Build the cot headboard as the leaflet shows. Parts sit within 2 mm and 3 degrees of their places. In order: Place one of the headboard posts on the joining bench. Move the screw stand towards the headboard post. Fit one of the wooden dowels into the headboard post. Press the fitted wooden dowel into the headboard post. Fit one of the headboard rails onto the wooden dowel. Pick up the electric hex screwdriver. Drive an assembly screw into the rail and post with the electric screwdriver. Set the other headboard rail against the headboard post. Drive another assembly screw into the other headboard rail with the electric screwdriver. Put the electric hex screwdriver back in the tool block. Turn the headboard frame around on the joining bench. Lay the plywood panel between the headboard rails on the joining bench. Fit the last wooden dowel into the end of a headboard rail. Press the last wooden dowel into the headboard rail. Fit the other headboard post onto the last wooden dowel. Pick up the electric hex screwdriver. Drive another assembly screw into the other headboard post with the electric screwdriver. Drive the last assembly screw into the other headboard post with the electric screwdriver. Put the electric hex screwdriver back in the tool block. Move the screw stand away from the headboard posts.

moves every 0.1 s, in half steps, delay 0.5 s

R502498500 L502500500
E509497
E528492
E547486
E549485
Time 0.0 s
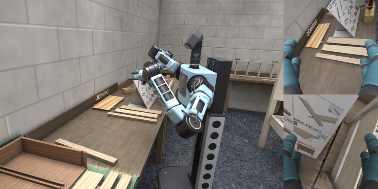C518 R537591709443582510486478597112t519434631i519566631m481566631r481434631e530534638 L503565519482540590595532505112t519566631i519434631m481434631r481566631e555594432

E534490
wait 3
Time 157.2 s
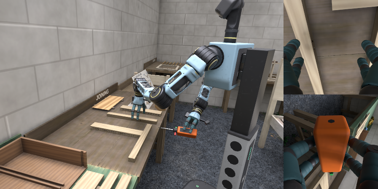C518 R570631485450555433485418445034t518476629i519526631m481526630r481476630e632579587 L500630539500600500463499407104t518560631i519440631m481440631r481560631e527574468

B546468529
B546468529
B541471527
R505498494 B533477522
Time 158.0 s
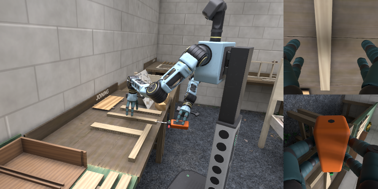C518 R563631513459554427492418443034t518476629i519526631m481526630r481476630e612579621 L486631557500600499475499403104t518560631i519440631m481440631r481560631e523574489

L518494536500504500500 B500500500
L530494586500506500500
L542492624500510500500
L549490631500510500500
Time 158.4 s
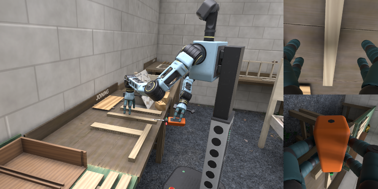C518 R561631518461554426494418443034t518476629i519526631m481526630r481476630e607579628 L483630561500600499478499402104t518560631i519440631m481440631r481560631e522574493

L552486629501512502500
L551486620503510501500
L538488588503508501500
L522494550
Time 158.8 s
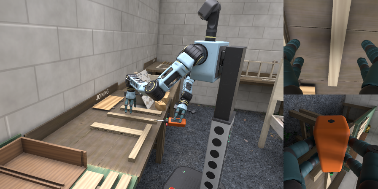C518 R561632518461555426494418443034t518476629i519526631m481526630r481476630e607579628 L486630567500600500476500403104t518560631i519440631m481440631r481560631e521575498

hold
hold
hold
hold
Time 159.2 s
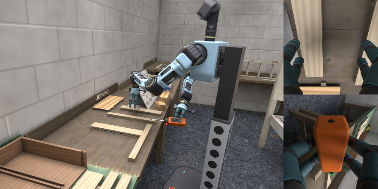C518 R561631518461555426494418443034t518476629i519526631m481526630r481476630e607579628 L494628588500600500470500405104t518560631i519440631m481440631r481560631e522573515

L502528499
L500556500
L500572500
L503570501
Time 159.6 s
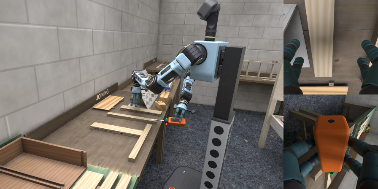C518 R561631518461555426494418443034t518476629i519526631m481526630r481476630e607579628 L495628592500600500469500405104t518560631i519440631m481440631r481560631e523572521

L503564501
L503556501
L503538501
hold
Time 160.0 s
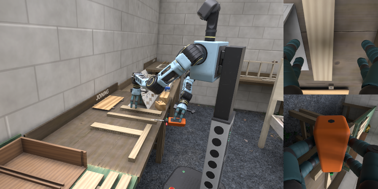C518 R561631518461555426494418443034t518476629i519526631m481526630r481476630e607579628 L495633592500600500469500405104t518560631i519440631m481440631r481560631e524573521

hold
hold
hold
hold
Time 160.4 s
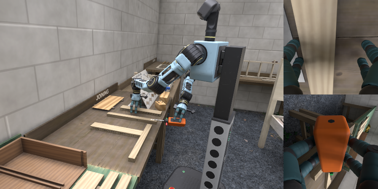C518 R561631518461555426494418443034t518476629i519526631m481526630r481476630e607579628 L495644592500600500469500405105t518560631i519440631m481439631r481560631e527574524

Lt500488500i500512500r500488500
hold
Lt500488500i500499500r500488500
Lt500488500r500488500
Lt500488500r500488500
Lt500488500r500488500
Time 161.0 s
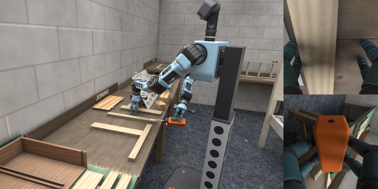C518 R561631518461555426494418443034t518476629i519526631m481526630r481476630e607579628 L495645593500600501469501405105t518560631i519439631m481439631r481560631e527574524

Lt500489500r500488500
Lt500496500i500510502m500510502r500493500
Lt500482496i500537501m500537501r500472493
Lt500498500i500509500m500510500r500496500
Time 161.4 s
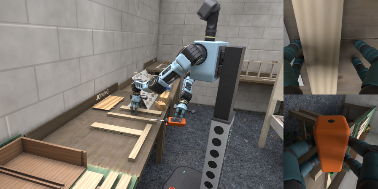C518 R561631518461555426494418443034t518476629i519526631m481526630r481476630e607579628 L495645592500600500469500405087t518546631i519443631m481439631r481547631e527574524

Lt500499500i500497499m500501499r500498500
Lt500485495i500522498m500522498r500474491
Lt500467485i500553487m500552487r500453472
Lt500460477i500568472m500567472r500446457
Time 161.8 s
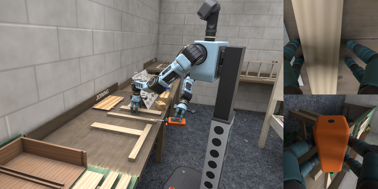C518 R561631518461555426494418443034t518476629i519526631m481526630r481476630e607579628 L495645592500600500469500405073t518533631i519444632m481443632r481533631e527574524

Lt500464480r500449459
Lm500567471r500450461
Lt501466481
hold
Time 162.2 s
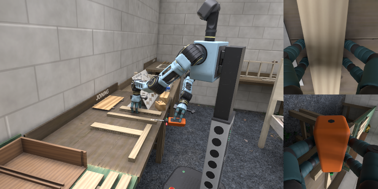C518 R561631518461555426494418443034t518476629i519526631m481526630r481476630e607579628 L495645592500600501469501405054t518524629i519454633m481454632r481524630e527574524

hold
L499478484
L494456470
L488432455
Rt501538479r499553456 L487422449500502500500
L492440460
L496464476
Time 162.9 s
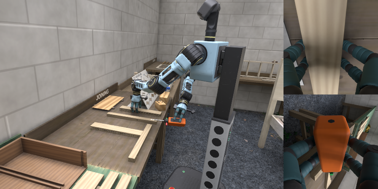C518 R561631518461555426494418443034t518476629i519526631m481526630r481476630e607579628 L495645592500600501469501405052t519522628i519454633m481454632r481522629e527574524

hold
hold
hold
hold
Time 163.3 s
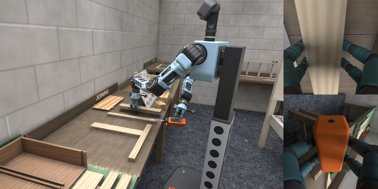C518 R561631518461555426494418443034t518476629i519526631m481526630r481476630e607579628 L493637587500600501469501405052t519522628i519454633m481454632r481522629e525575516

L487474460497482499500
L475454420496464498500
L462444388494448499500
L457448377494442499500
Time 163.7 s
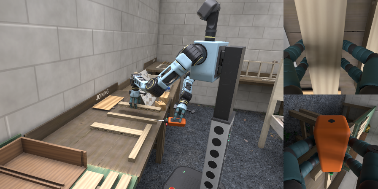C518 R561631518461555426494418443034t519476629i519526631m481526630r481475630e607579628 L493633584500600501468500405052t519522628i519454633m481454632r481522629e523575513

L458460379494438499500
L460474385494438499500t499466482r500450462
L464488394496436501500
L465498400496436501500
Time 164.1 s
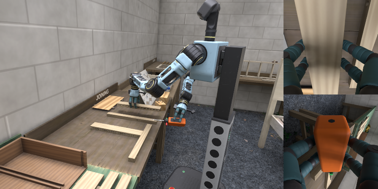C518 R561631518461554426494418443034t519476629i519526631m481526630r481475630e607579628 L491630579500600500476500403052t519522628i519454633m481454632r481522629e523575509

L468502408496436501500
L470504411496438501500
L471502416497438502500
L473502419498438501500
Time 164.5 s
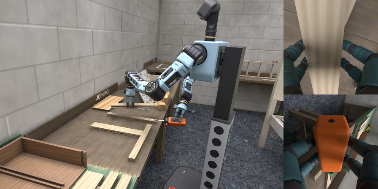C518 R561631518461555426494418443034t519476629i519526631m481526630r481475630e607579628 L484624560501600498509498400052t519522628i519454633m481454632r481522629e522575495

L476500422498438501500
L478500425498436501500
L479498427498436501500
L480498429498438501500
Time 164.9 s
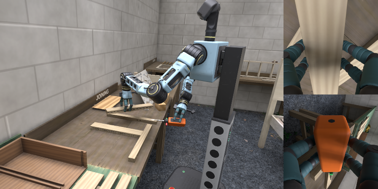C518 R561631518461555426494418443034t519476629i519526631m481526630r481475630e607579628 L478624544502600496543496410052t518522628i519454633m481454632r481522629e524575486

L481498430498438501500
L481496430498438501500
L482494432501438502500
L484494434501438502500
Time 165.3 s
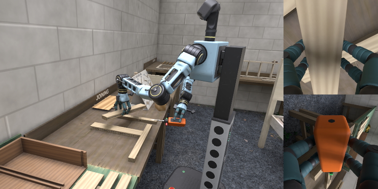C518 R561631518461555426494418443034t519476629i519526631m481526630r481475630e607579628 L473625531503600496572495430052t518522628i519454633m481454632r481522629e526575480

L485494435501438502500
L485494435498438501500t500467483
L486492434498438501500
L486492434498436501500
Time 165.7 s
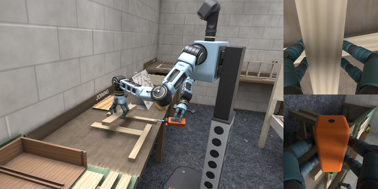C518 R561631518461555426494418443034t519476629i519526631m481526630r481475630e607579628 L470625520504600496591495460052t518522628i519454633m481454632r481522629e529575475

L486490434499436503500
L486490434499438503500
L486492434498438501500
L488494433498438501500
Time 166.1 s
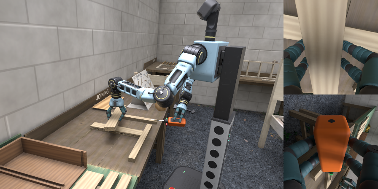C518 R561631518461555426494418443034t519476629i519526631m481526630r481475630e607579628 L467624509504600498600496494052t518522628i519454633m481454632r481522629e531575472

L490500432498438501500
L490506432498438504500
L490514429498438504500
L489520427498438504500
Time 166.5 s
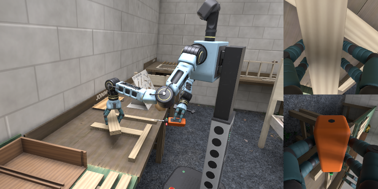C518 R561632518461555426494418443034t519476629i519526631m481526630r481475630e607579628 L464624498504600499595496529052t518522628i519454633m481454632r481522629e533575470

L489528427498438504500
L490536425496438505500
L490540425496438505500
L492540428495440503500
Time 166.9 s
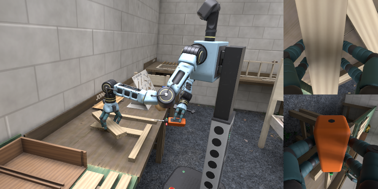C518 R561632518461555426494418443034t519476629i519526631m481526630r481475630e607579628 L461624487504600500580497561052t518522628i519454633m481454632r481522629e534575469

L494528448497456502500
L498514472t501467484i500565472m500566472r500450463
L500502490
hold
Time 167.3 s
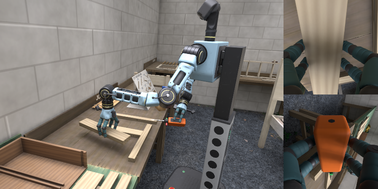C518 R561632518461555426494418443034t519476629i519526631m481526630r481475630e607579628 L459629475503600500554498584052t518522628i519454633m481454632r481522629e534575469

L503496501499500503500
L503496501
hold
hold
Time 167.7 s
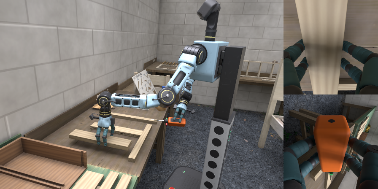C518 R561632518461555426494418443034t519476629i519526631m481526630r481475630e607579628 L457634466502600499528500596052t518523628i519454633m481454632r481522629e533575470

L504514502
L502532503
L503546505
Rt499538480i501445454m501445456r501553455 L503550505
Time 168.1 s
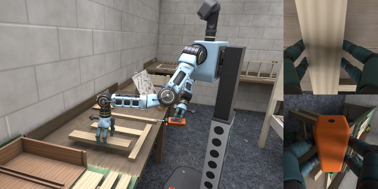C518 R561632518461555426494418443034t519476629i519526631m481526630r481475630e607579628 L457634465501600499528500596052t519522629i519454633m481454632r481522629e533575470

L507542503
L507532500
L507518500
hold
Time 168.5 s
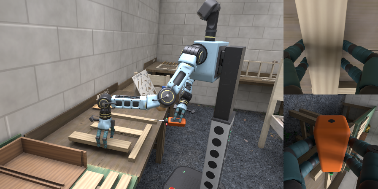C518 R561631518461555426494418443034t519476629i519526631m481526630r481475630e607579628 L457639466501600499528500596052t519522629i519454633m481454632r481522629e533576471

hold
L504500499
hold
hold
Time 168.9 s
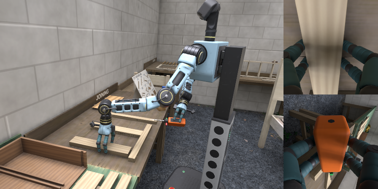C518 R561632518461555426494418443034t518475629i519526631m481526630r481476630e607579628 L458645466501600499528500596052t519522629i519454633m481454632r481522629e533576472

L507500500
L509500499
L512498499
L512498499500502500500
L512498499
hold
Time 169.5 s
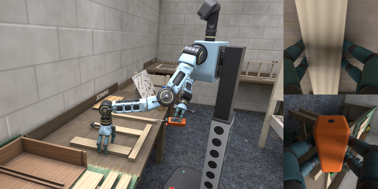C518 R561632518461555426494418443034t518475629i519526631m481526630r481476630e607579628 L458646466501600499528501596052t519523629i519454633m481454633r481522629e533576473

L506498501
hold
Lt500468485m501565472r500450464
hold
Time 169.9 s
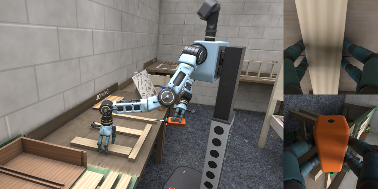C518 R561632518461555426494418443034t518475629i519526631m481526630r481476630e607579628 L459646466500600499529501596052t519523629i519454633m481454633r481522629e534577472

L503500501t500482494i500537494m500537494r500470487
Lt500499500i500499500m500499500r500499500
Lt500502500i500498500m500498500r500502500
Lt500504500i500496501m500496501r500504500
Lt500517500i500489500m500490500r500517500
Lt500536501i500482499m500482499r500536500
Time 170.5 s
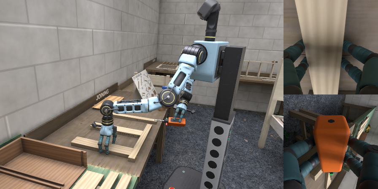C518 R561631518461555426494418443034t518475629i519526631m481526630r481476630e607579628 L460646466501600498529501596052t519523629i519454633m481454632r481523629e535577472

Lt500530501i500485498m500485498r500531500
Lt500518500i500491498r500520500
Lt500504500m500497499
Li500502499m500502499
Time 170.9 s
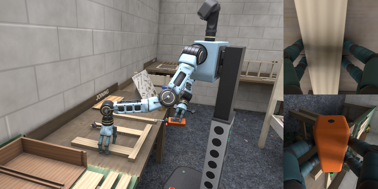C518 R561632518461555426494418443034t518475629i519526631m481526630r481476630e607579628 L460646466501600499529501596060t519526629i519450633m481450633r481526630e535577472

Li500505500m500505500
Li500507500m500507500
hold
hold
